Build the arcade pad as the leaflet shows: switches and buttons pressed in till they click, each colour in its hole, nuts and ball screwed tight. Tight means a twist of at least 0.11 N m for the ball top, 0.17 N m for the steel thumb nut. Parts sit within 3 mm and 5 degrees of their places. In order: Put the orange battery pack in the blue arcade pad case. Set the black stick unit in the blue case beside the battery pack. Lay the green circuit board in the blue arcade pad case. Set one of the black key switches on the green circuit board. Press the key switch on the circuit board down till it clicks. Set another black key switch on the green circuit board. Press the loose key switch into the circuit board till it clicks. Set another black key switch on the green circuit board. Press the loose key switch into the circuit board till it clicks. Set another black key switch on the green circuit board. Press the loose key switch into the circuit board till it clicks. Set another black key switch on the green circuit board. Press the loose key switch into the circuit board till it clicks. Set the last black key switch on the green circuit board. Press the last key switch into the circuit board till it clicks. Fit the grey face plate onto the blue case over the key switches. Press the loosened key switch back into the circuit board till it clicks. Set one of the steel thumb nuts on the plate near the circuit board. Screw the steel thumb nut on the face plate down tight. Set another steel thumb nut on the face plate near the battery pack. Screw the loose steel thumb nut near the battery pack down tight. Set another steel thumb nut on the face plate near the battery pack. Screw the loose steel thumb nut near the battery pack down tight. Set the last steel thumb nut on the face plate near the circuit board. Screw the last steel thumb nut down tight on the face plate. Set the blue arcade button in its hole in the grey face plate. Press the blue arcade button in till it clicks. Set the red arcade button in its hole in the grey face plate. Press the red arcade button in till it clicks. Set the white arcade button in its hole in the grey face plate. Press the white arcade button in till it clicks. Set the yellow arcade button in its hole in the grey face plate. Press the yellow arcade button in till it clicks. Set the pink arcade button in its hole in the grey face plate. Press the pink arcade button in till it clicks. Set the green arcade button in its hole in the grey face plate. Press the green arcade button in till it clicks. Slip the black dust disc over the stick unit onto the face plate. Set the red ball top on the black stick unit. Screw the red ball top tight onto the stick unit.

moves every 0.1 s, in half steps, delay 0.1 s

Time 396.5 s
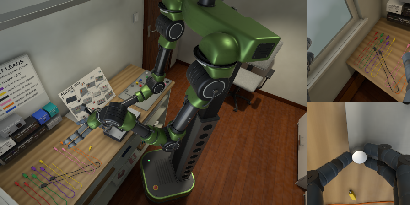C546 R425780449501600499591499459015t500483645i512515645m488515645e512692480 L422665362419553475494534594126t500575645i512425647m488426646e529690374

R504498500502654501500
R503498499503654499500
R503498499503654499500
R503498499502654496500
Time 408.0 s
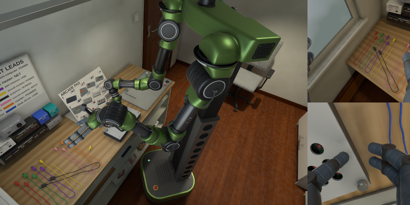C546 R442774495493600502426493567028t500477646i512522646m488522647e513692489 L422665362419553475494534594126t500575645i512425647m488426646e529690374

R560498644517406510500
R560500644514406498500
R558500645510406485500
R556500648505406476500
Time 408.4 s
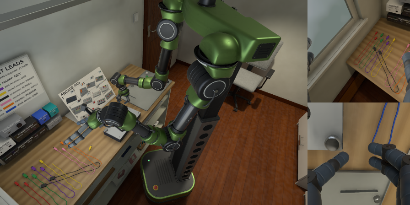C546 R451774517486599503404485523028t500477646i512522646m488522647e519693489 L422665362419553475494534594126t500575645i512425647m488426646e529690374

R554498647501406474500
R556498648501406479500
R559498647502406486500
R560498648503406493500
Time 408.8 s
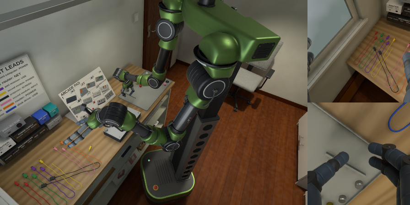C546 R459774540496600499404496473028t500477646i512522646m488522647e515692493 L422665362419553475494534594126t500575645i512425647m488426646e529690374

R559498645504408495500
R557498637505412498500
R551498626505418498500
R542498604505432498500
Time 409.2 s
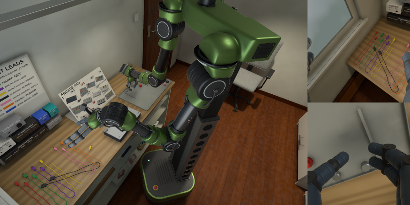C546 R467774563499600498427497431028t500477646i512522646m488522647e515692495 L422665362419553475494534594126t500575645i512425647m488426646e529690374

R532498582505448498500
R520498551504468500500
hold
hold
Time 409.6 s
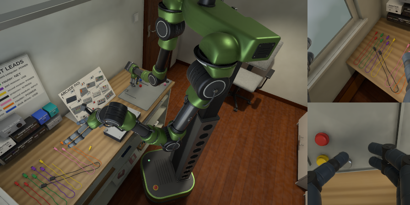C546 R472774575500600499449499414028t500477646i512522646m488522647e516692497 L422665362419553475494534594126t500575645i512425647m488426646e529690374

hold
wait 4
R501498498
R502498496
hold
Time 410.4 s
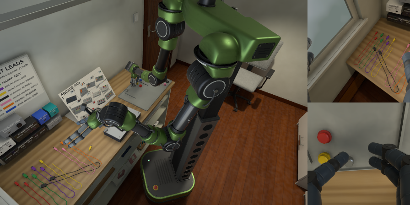C546 R472774576499600500450500413028t500477646i512522646m488522647e516692497 L422665362419553475494534594126t500575645i512425647m488426646e529690374

hold
hold
B499499501
B494495510
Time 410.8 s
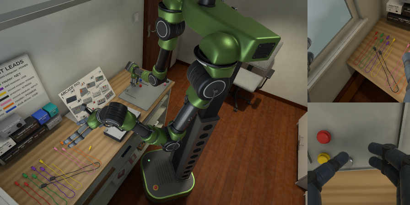C546 R472774576500600500450500413028t500477646i512522646m488522647e516692497 L422665362419553475494534594126t500575645i512425647m488426646e529690374

B486487527
B478479545
B472473557
B469470561
